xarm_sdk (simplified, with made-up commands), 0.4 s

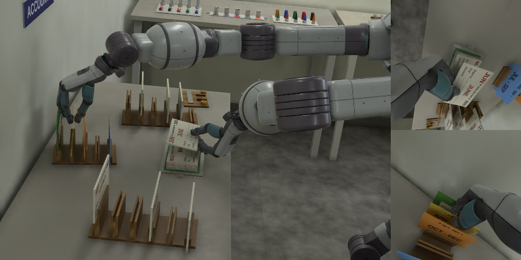R 1089 -3 132, 10 3 -99, 98 18 10, 0, tips 21 47 154, 34 66 155, 9 66 155. L 720 -54 80, 79 -59 -17, 14 -11 98, 0, tips 21 -48 152, 28 -66 154, 6 -67 154. Base. Camera 709 1671 907, 1 -91 -42, -100 -5 8
right.set_servo_cartesian([1089.0, -3.0, 132.2, 174.0, -0.7, 100.5])
right.set_gripper_position(0)
right.move_thumb(21.3, 46.7, 153.7)
right.move_index(34.0, 65.9, 154.7)
right.move_middle(9.3, 66.2, 155.1)
left.set_servo_cartesian([719.8, -54.3, 80.2, 100.0, -0.4, 53.5])
left.set_gripper_position(0)
left.move_thumb(21.1, -47.9, 152.3)
left.move_index(28.1, -66.4, 154.0)
left.move_middle(6.1, -66.6, 153.7)
base.move(0.0, 0.0, 0.0)

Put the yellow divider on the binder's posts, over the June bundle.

right.set_servo_cartesian([1089.8, -2.7, 142.3, 173.9, -0.7, 100.4])
right.move_thumb(26.1, 84.2, 135.6)
right.move_index(29.1, 47.4, 146.2)
right.move_middle(6.9, 50.3, 145.2)
left.set_servo_cartesian([716.1, -54.1, 80.4, 100.1, -0.4, 53.5])
left.move_thumb(25.1, -82.1, 136.3)
left.move_index(29.1, -43.0, 142.7)
left.move_middle(6.9, -55.9, 148.1)
base.move(0.0, 0.1, 0.0)
